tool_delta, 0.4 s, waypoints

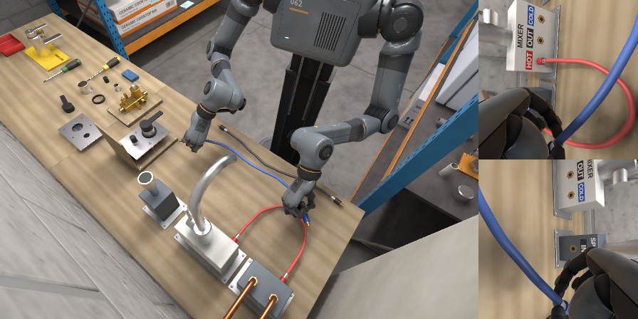R -170 738 537, -54 80 26, -15 21 -97, 2, tips 17 31 107, 25 54 109, 6 44 64, -14 43 56. L 201 738 265, 44 78 -44, 87 -25 43, 1, tips 17 -32 107, 25 -55 109, 6 -45 64, -13 -42 57. Base. Camera 1721, 1 85 53, 100 -1 0

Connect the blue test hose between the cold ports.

R545603445477492455499t503516493i499485490m500500500r500500500 L469440506527491549499t503484493i499514490m500500500r500501501 B500500500
